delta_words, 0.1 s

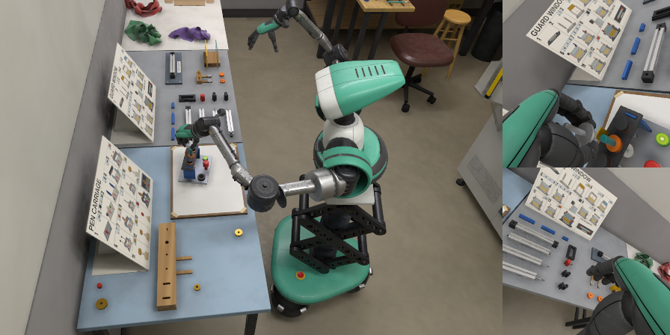R 114 958 1620, 0 100 -1, -99 0 11, 96, tips 15 -12 123, 21 106 124, 4 106 125, -13 107 122, -28 104 102. L -176 1131 1157, -5 100 5, 82 6 -57, 14, tips 15 -33 123, 24 -62 125, 6 -62 124, -10 -43 56, -22 -42 51. Base. Camera 1286, 5 73 68, 100 -6 0

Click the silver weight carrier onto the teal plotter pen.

L right 5 down 12 away 4 close 14t501489497i499506498m500506498r500501500l501500500 B500500500
